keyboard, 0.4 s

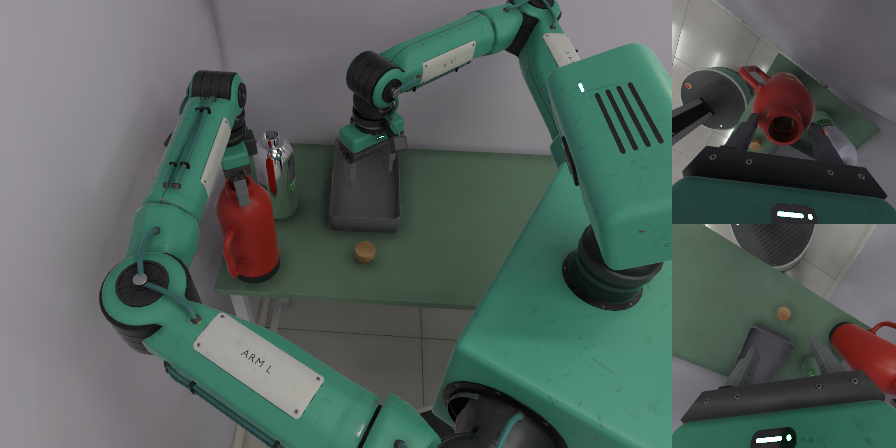R 59 682 696, 0 100 -1, -83 0 -56, 76. L -191 698 685, 1 100 0, -33 0 94, 74. Base. Camera 957, -1 77 64, 100 1 0

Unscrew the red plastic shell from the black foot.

L> e40
